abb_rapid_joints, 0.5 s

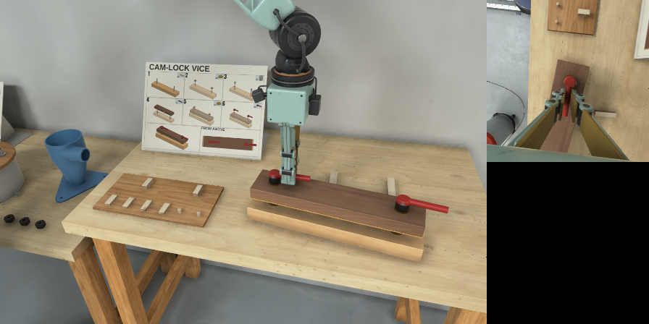R joints -27 56 79 0 45 29, 859 420 959, 0 0 -100, 4 100 0, 13. Torso joints 242. Camera 975 -331 1490, -25 80 -55, 96 27 -4
MoveAbsJ [-26.8,56.0,78.9,0.4,45.0,29.0], vmax, fine, tool0;
g_MoveTo 12.9;
Set_torso [242.5];

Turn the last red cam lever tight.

MoveAbsJ [-26.8,55.9,79.1,0.2,44.9,32.3], vmax, fine, tool0;
g_MoveTo 7.0;
